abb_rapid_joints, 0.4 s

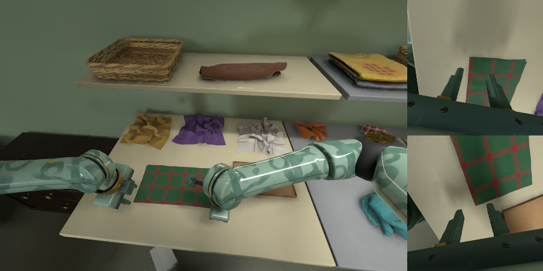R joints 80 16 -105 119 87 -101 54, 335 -20 898, 20 1 -98, 98 -8 20, 42. L joints 69 69 -95 135 76 -87 4, 338 271 899, 20 0 -98, 98 -8 20, 42. Torso joints 368. Base. Head 6 46. Camera 136 8 1406, 69 7 -72, 10 -100 0
T_ROB_R: MoveAbsJ [80.0,15.8,-105.3,119.0,87.2,-101.3,54.5], vmax, fine, tool0;
T_ROB_R: g_MoveTo 42.2;
T_ROB_L: MoveAbsJ [69.1,68.9,-95.0,135.2,75.7,-86.7,4.0], vmax, fine, tool0;
T_ROB_L: g_MoveTo 42.2;
Set_torso [368.4];
Set_base [0.0,0.0,0.0];
Set_head [5.6,45.8];

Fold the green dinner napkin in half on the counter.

T_ROB_R: MoveAbsJ [79.9,11.0,-104.6,114.6,89.3,-101.7,69.8], vmax, fine, tool0;
T_ROB_L: MoveAbsJ [72.6,62.6,-93.6,126.8,84.2,-87.6,-12.5], vmax, fine, tool0;
